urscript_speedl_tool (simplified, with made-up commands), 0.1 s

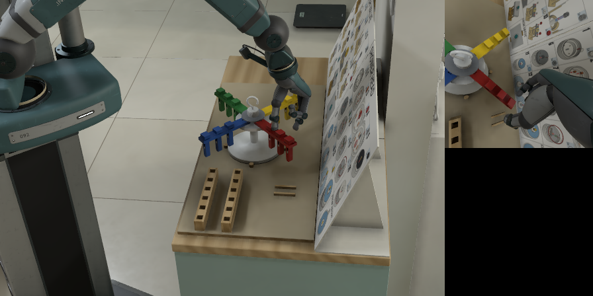R 89 909 1328, -25 92 -31, 80 38 47, 30, tips 15 15 124, 16 77 125, 6 43 74. Base. Camera 1061, -4 59 81, 100 6 0

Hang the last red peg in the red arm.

speedl(in_tool([0.138, -0.140, -0.090, 0.11, 0.26, 0.23]), a=5)
rq_move(176)
set_thumb([0.000, 0.000, 0.000])
set_index([0.000, 0.000, 0.000])
set_middle([0.000, 0.000, 0.000])
set_base([0.000, 0.000, 0.00])
